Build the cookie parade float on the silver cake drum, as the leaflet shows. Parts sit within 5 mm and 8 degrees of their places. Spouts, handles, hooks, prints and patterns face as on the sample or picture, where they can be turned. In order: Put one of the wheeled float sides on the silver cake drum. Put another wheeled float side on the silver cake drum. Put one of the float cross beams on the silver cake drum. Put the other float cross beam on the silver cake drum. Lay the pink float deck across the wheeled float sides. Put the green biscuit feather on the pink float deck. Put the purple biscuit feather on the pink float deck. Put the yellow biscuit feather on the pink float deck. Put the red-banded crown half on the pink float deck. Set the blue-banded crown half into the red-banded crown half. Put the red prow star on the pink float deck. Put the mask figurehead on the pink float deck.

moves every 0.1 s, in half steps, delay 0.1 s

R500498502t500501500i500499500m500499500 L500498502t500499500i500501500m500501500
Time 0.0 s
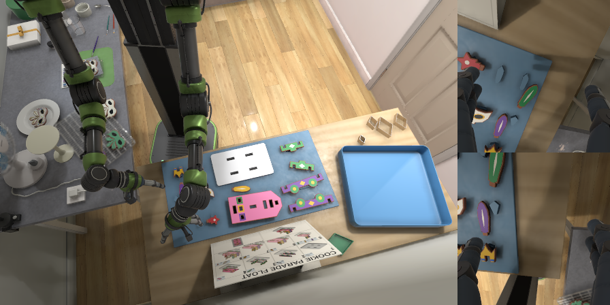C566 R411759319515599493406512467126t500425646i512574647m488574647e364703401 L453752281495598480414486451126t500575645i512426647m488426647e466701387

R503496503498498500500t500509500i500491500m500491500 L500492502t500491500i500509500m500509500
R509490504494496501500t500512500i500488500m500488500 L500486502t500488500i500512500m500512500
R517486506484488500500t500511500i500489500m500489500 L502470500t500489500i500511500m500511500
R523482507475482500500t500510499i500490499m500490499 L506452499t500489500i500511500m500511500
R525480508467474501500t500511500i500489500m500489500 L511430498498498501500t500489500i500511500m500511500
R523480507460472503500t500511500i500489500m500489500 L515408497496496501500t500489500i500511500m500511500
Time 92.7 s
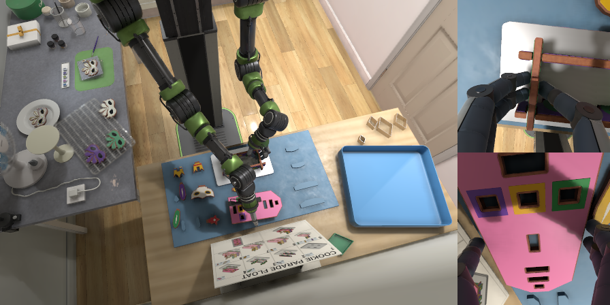C566 R523782309517598503483500599126t500428645i512571646m488571647e454708389 L531776365510598482403505474006t500512645i512489646m488489646e517739461

Lt500499500i500500501m500500501
Rt500505500i500495500m500496500 Lt500502500i500498500m500498500
Rt500505500i500495500m500496500 Lt500503500i500497499m500497499
Rt500501500i500495500m500496500 L498500501t500504500i500496499m500496499
Rt500501500i500499500m500501500 Lt500508500i500492500m500492500
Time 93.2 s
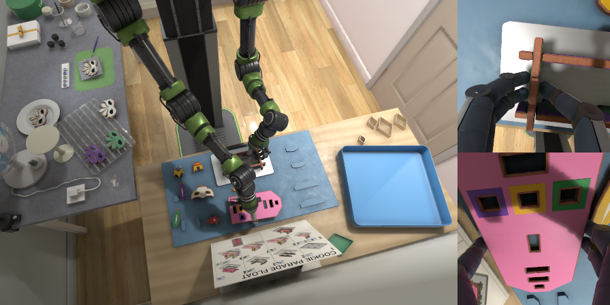C566 R523782309517598503483500599113t500434645i512564646m488565647e454708389 L531776365510598482403505474012t500515645i512486646m488486646e517739461

Rt500505502i500498501m500498501 Lt500515500i500485500m500484500
Rt500508502i500497501m500497501 Lt500522500i500478500m500478500
Ri500495502m500496501 Lt500526500i500474500m500474500
Ri500494501m500495501 Lt500527500i500472500m500473500
Lt500527500i500472500m500472500
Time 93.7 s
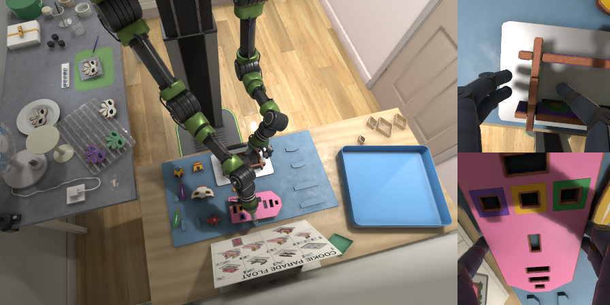C566 R523782309517598503483500599111t500437646i512564647m488565647e454708389 L531776365510598482403505474072t500546646i512457647m488457647e517739461

Lt500523500i500473499m500472499
Lt500518499i500482499m500481499
hold
Li500496500
hold
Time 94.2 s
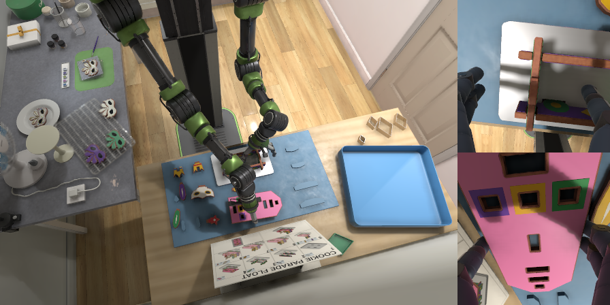C566 R523782309517598503483500599109t500437646i512563647m488564647e454708389 L531776365510598482403505474126t500572645i512429646m488429646e517739461

hold
R497496503
R497492503 L498496501
R497488503
R498482501500504500500 L498494501
R498478501500508500500 L497494503
R497476503500514500500 L497486503
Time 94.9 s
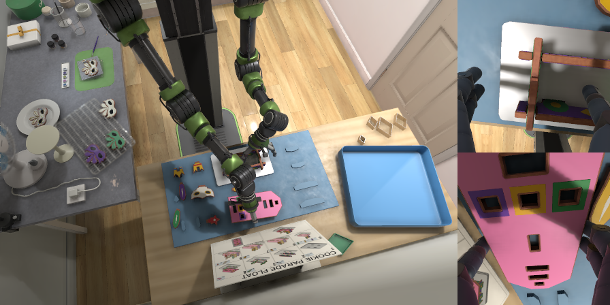C566 R523780309517598503485500599109t500437646i512563647m488563647e454708389 L531776365510598482403505474126t500572645i512429647m488429646e517739461

R495476505500520500500 L496476507498502500500
R495480505500526500500 L498456508491504494500
R492484506500530500500 L503436505482506488500
R492486508500530500500 L511428498474512478500
R492488508500530500500 L521430490470518470500
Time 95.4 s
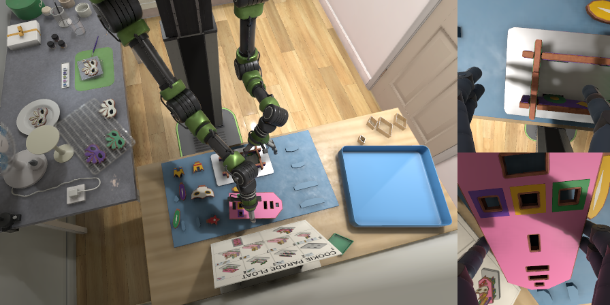C566 R522777310517598500501500600109t500437646i512563647m488563647e454709391 L531767366514596474403508477126t500572645i512429647m488429646e517739463

R490488508500530500500 L528442484471522465500
R490490508500532500500 L534452479474524461500
R490492510500532500500 L539462474479526458500
R490492510500532500500 L542468469481526457500
R490492510500532500500 L545472465484528455500
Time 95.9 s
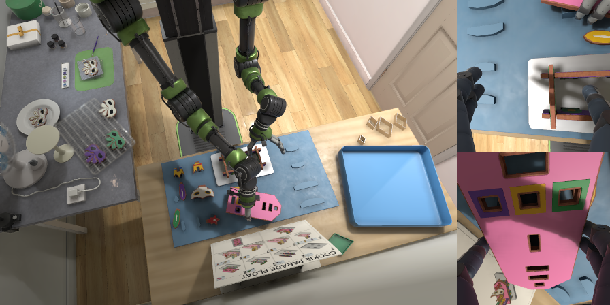C566 R520775311517598496522500598109t500437646i512563647m488563647e455710393 L539758361531584455405529489126t500572645i512429647m488429646e516739464

R490492510500532500500 L547474466486528456500
R490492510500532500500 L549478464490528455500
R490492510500532500500 L551480465492528453500
R488494509500532500500 L552482461496530454500
R487494511500530500500 L554484461498530454500
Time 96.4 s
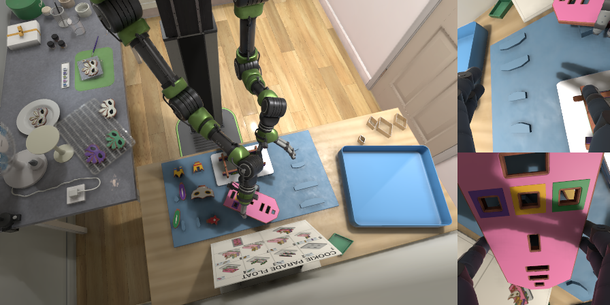C566 R519775313516598493542500591109t500437646i512563647m488563647e456710394 L549754353544569442417556504126t500572645i512429647m488429646e517739461

R487496511500530500500 L555486459500530455500
R489496512500532502500 L554488461503530453500
R489496512500532502500 L555490459506530454500
R490498510500532500500 L557490460508530455500
R490500510500532500500 L557490460510530457500
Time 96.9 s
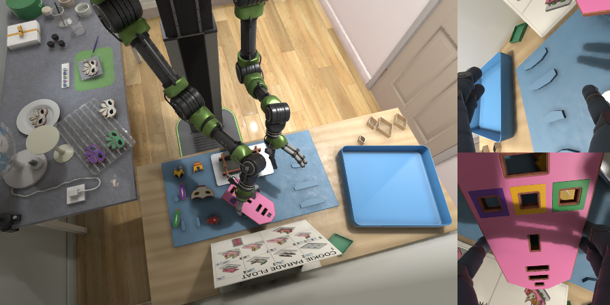C566 R517774314514599490560500580109t500437646i512563647m488563647e458709394 L560751345550556434440578520126t500572645i512429647m488429646e519738455

R490502510500532500500 L557492460514530458500
R490504508500530500500 L555492459516530458500
R492506506498528500500 L557494460518530459500
R493510504498524500500i500495501 L557494460520530459500
R495512505500518500500 L557496460524530460500
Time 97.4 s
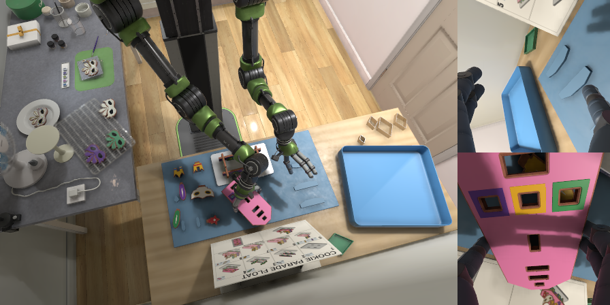C566 R516776315512598486575500566109t500437646i512563647m488563647e460707393 L572750336550549428469587538126t500572645i512429647m488429646e522737447

R495512503 L555496459525530463500
R497508503 L555498459527530465500
R498504501 L555498459530530466500
L554498461532530468500
L554500463534530469500
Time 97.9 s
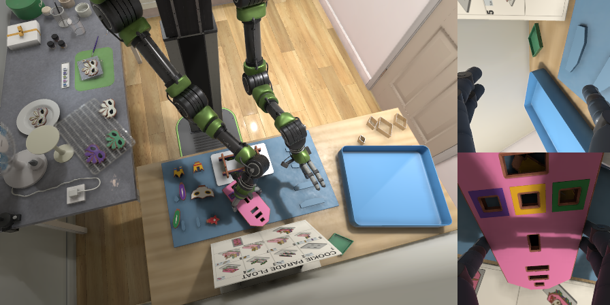C566 R516778315511599487578500563109t500437646i512563647m488563647e461705392 L583750328547550427500582557126t500572645i512429647m488429646e527733436

L552500463535530471500
L550502462537530474500
L550502462538528476500
L552504463540526478500
L554506461543526483500
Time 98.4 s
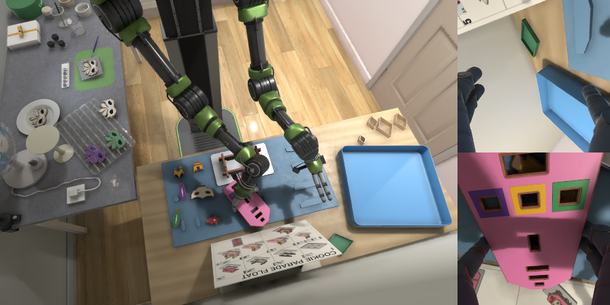C566 R516778315511599487578500563109t500437646i512563647m488563647e461705392 L593751320543560432526564572126t500572645i512429647m488429646e533726424

L553508459542522487500
L550510460538516494500
L540508468529508498500
L527506480520504501500
L517502490
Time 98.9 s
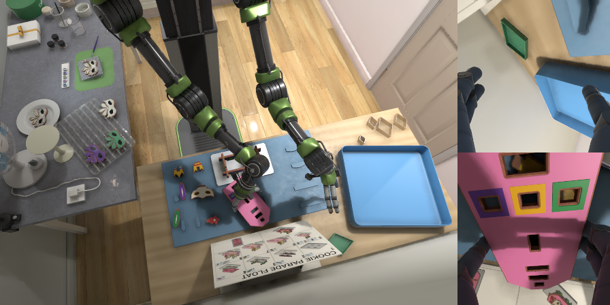C566 R516778315511599487578500563109t500437646i512563647m488563647e461705392 L603754313539573443537544582126t500572645i512429647m488429646e540715410

L507498497506500501500
hold
hold
L498498501
hold
hold
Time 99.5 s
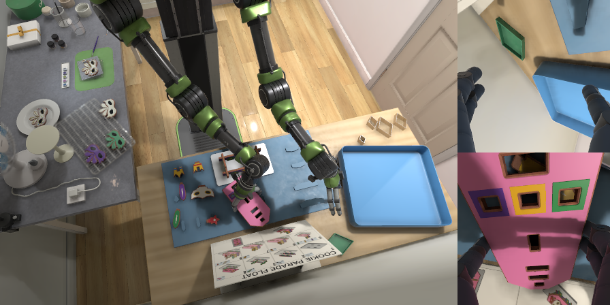C566 R516778315511599487578500563109t500437646i512563647m488563647e461705392 L604754312538574445536542583126t500572645i512429647m488429646e541713407

hold
hold
R495496503 L496496501
hold
hold
L497496503
hold
R497496503 L497496503
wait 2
R497498503498500500500
hold
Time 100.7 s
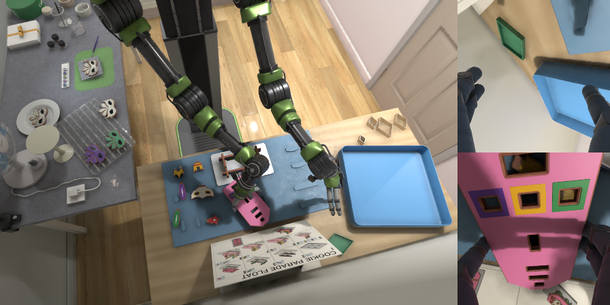C566 R515778316511599487578500563109t500437646i512563647m488563647e461705392 L604754312538574445536542583126t500572645i512429647m488429646e541713407

R495502503
R496504501497500497500
R495506503
R496508501497500497500
R495508503497500497500
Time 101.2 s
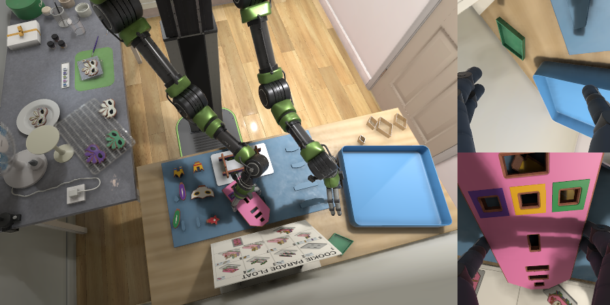C566 R515779316512598485578500563109t500437646i512563647m488563647e460707393 L604754312538574445536542583126t500572645i512429647m488429646e541713407

R495510503
R495508503
R498506501
hold
R498500501
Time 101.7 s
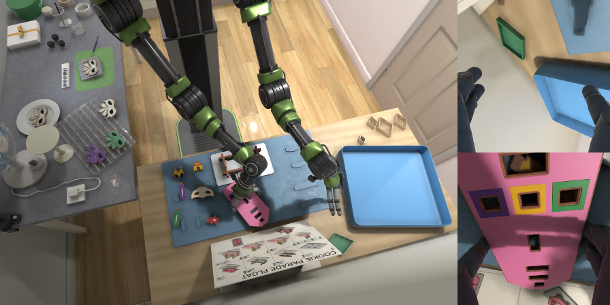C566 R515782315512598484578500563109t500437646i512563647m488563647e460707393 L604754312538574445536542583126t500572645i512429647m488429646e541713407

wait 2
Rt500503500
R495496503t500501500i500499500m500499500
Rt500499500i500501500m500501500
R495494503t500498500i500502500m500503500 L496498501
Rt500497500i500504500m500504500 L485498503498502500500
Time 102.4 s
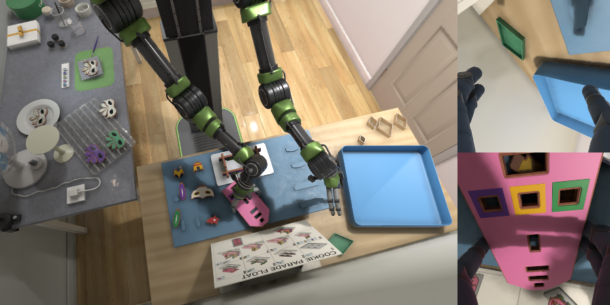C566 R515782315512598484578500563111t500436646i512564647m488564647e460707393 L604754312538574445536542583126t500572645i512429647m488429646e541713407

R497492503t500496500i500504500m500504500 L468500505499504498500
R493484503498500500500t500494500i500505500m500504500 L435506506499510498500
R489474504497500497500 L404510507502516499500
R481470502490502490500 L377514509507520497500
R471468500486504482500i500501500 L358514510511522498500
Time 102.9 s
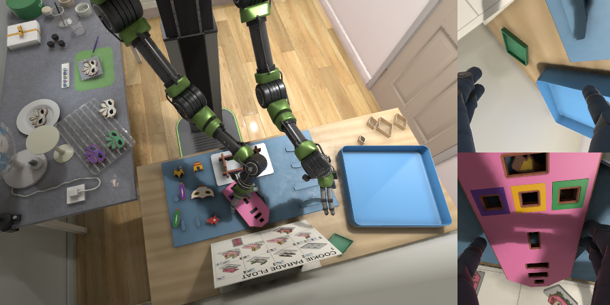C566 R515779315513598483578501563124t500429645i512570646m488570647e458710395 L594756313536574443541542581126t500572645i512429647m488429646e535718411

R446466494482508479500 L350516511515524499500
R419462485483512478500 L345516512518526500500
R390464477488516481500 L346518510522528501500
R369468470493518484500 L346518510523528499500
R357474463499520487500 L346520510525528500500
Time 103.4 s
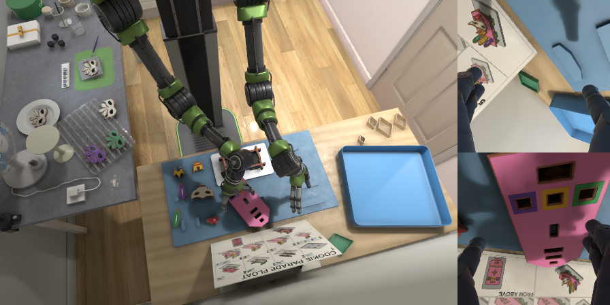C566 R502773313524593472582496557125t500428645i512571646m488570647e443723403 L565759314527580446555533577126t500572645i512429647m488429646e524723415

R351478460502522490500 L346520510527528500500
R350482457506524493500 L346520508531528499500
R348486457510524494500 L349522506533528497500
R350488457509524496500 L353524505537526498500
R354490458511524496500 L359524505538526496500
